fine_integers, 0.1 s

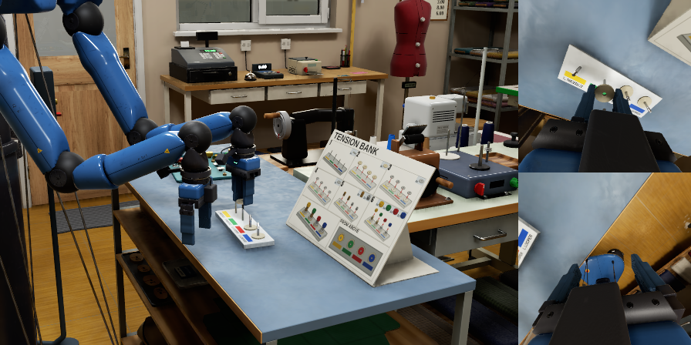R 556 -139 102, 0 0 -100, 0 -100 0, 94. L 572 167 82, 0 0 -100, 83 -56 0, 35. Base. Camera 1058 -1392 652, -26 92 -29, 96 27 1
55552,-13945,10219,31415,-2,-9,9400,57165,16705,8223,-27725,-14739,-54,3508,0,0,0

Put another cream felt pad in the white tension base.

55539,-13955,10249,31412,-8,-3,9400,57163,16801,7887,-27723,-14742,-54,2993,2,3,-4
